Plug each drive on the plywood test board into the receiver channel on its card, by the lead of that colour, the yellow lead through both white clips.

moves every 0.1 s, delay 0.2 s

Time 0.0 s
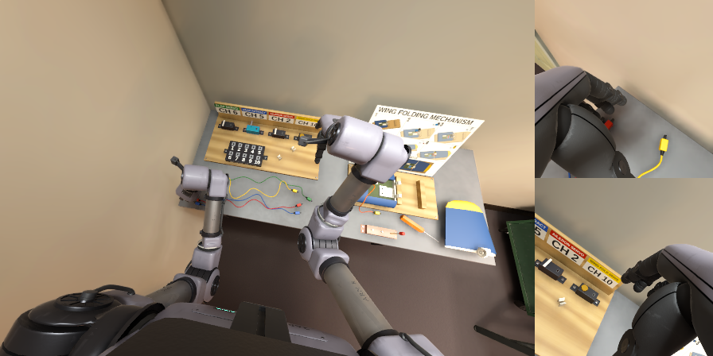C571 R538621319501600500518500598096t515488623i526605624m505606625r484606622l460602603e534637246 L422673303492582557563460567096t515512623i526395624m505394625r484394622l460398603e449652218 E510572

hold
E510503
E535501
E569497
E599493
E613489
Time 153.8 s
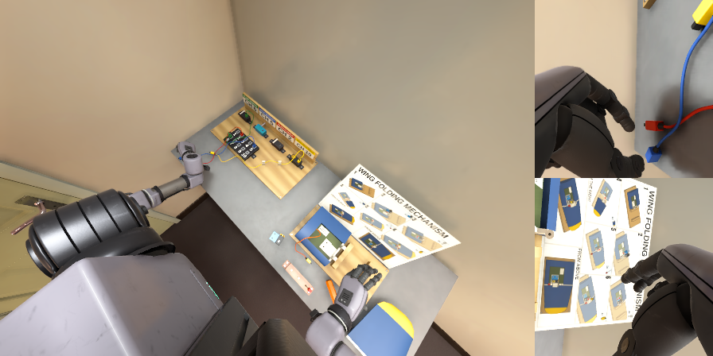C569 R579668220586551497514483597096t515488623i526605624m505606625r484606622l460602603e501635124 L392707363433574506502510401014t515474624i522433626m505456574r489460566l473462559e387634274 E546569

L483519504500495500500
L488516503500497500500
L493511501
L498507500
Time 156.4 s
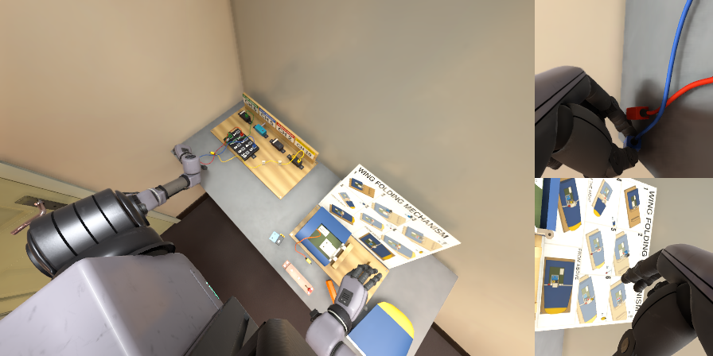C569 R579668220586551497514483597096t515488623i526605624m505606625r484606622l460602603e501635124 L384716364433574502509510401000t513465624i521445626m505456569r489460561l473462555e392637276 E546569

L500498499m500500497r500499497l500499498
L501493500
L506486503501498498500t505488496i499514494m500500497r500499498l500499498
L514479506503496495500t504493498i499509497m500499498r500499499l500499498
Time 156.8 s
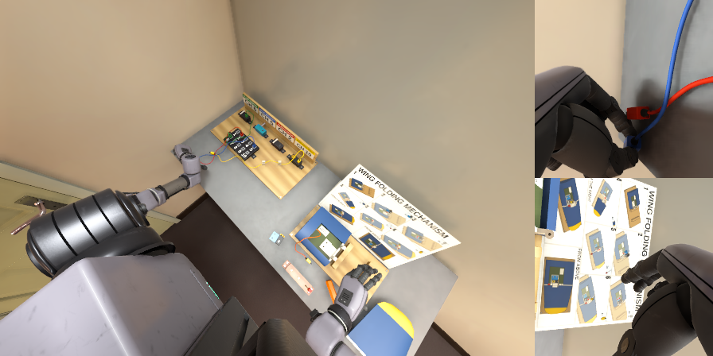C569 R579668220586551497514483597096t515488623i526605624m505606625r484606622l460602603e501635124 L384715364433574501509510401000t513465624i521445626m505456565r488459557l473462553e391636276 E546569

L526477510505492490500t504494498i499508497r500499499
L537478514507489486500t504493498r500498500l500499499
L546479517508487483500r500499500
L549480517508487482500
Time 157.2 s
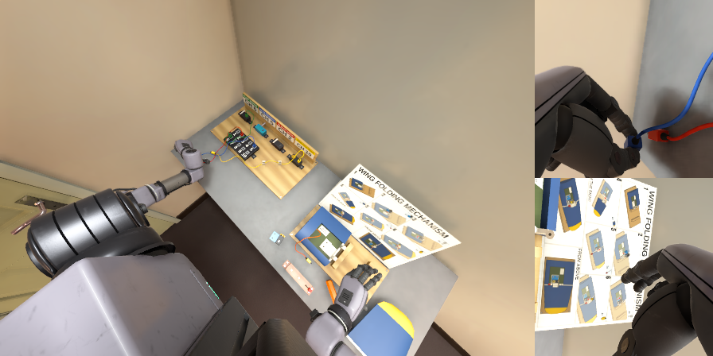C569 R579668220586551497514483597096t515488623i526605624m505606625r484606622l460602603e501635124 L394706368443582501520515403001t515466624i521445626m505455563r488458556l472461551e390635279 E546569

L548481517508486482500t502492498
L550481518509486481500
L549482517509486481500
L549482517509486481500
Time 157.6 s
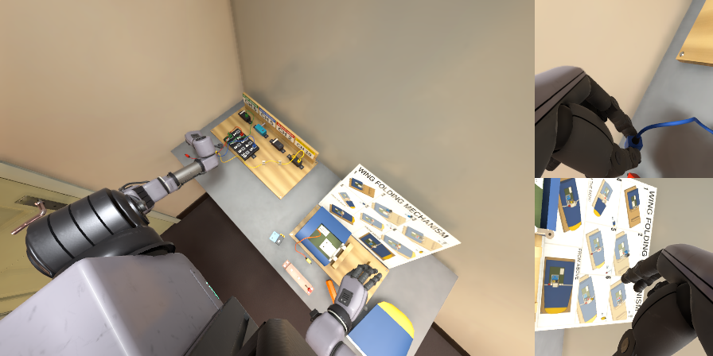C569 R579668220586551497514483597096t515488623i526605624m505606625r484606622l460602603e501635124 L415699375466594502543518411001t515466624i521445626m505455563r488457556l472460551e399638284 E546569

L548483517508486482500i499507497
L550483517509486482500
L550487517509486481500
L550492516509486481500t502491498i499509497
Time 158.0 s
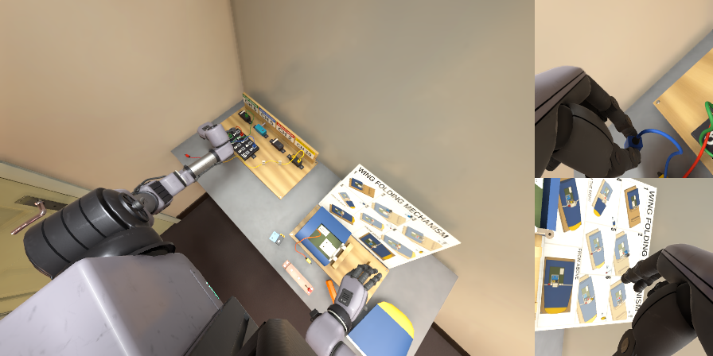C569 R579668220586551497514483597096t515488623i526605624m505606625r484606622l460602603e501635124 L437691382491599510564514424001t515466624i521445625m505455563r488457556l472460551e412642289 E546569

L551496517509486480500t502490497
L551499517510486481500
L550503516510486481500t502490497i499511496
L551506516509486481500t503488496i499513494r500500499
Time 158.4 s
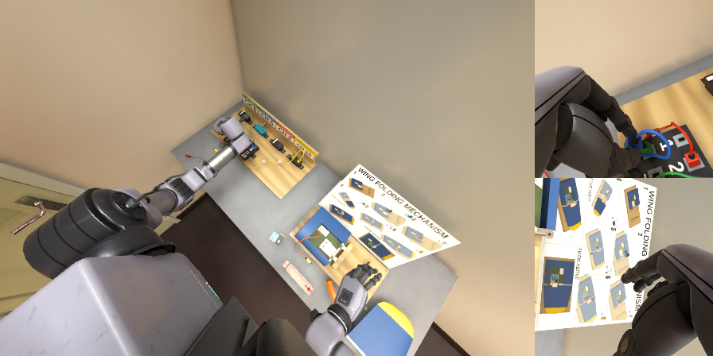C569 R579668220586551497514483597096t515488623i526605624m505606625r484606622l460602603e501635124 L461689391517595526582501442001t515465624i521444626m505455563r488457556l472460551e429645292 E546569

L548509515508487482500t503487496i499515494
L545510514508487483500t503488497i499513495l500499500
L535509510507490487500t503486495i499514494
L524507507505493491500t504484495i499516493
